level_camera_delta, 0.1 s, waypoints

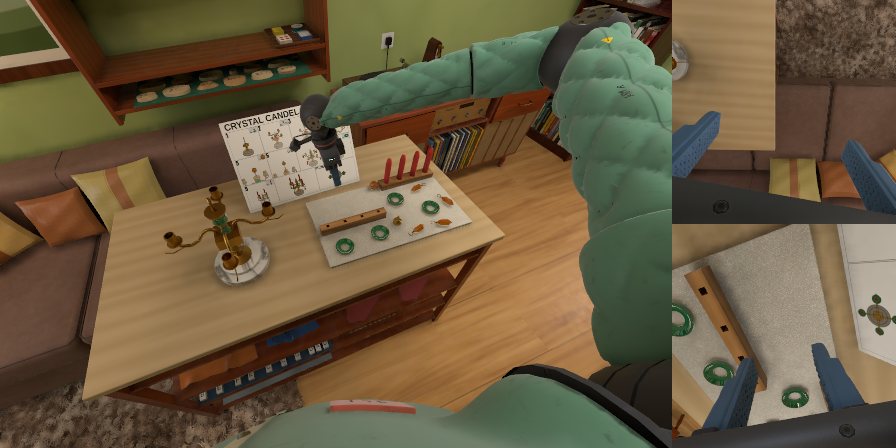R -22 550 638, 17 99 2, -25 2 97, 50. L -720 151 288, 0 100 0, -99 0 -16, 110. Base. Head -9 50. Camera 707, -3 78 63, 100 3 0

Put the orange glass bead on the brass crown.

R542525531500498502500 L498499498499499500500 B500500500 E502500
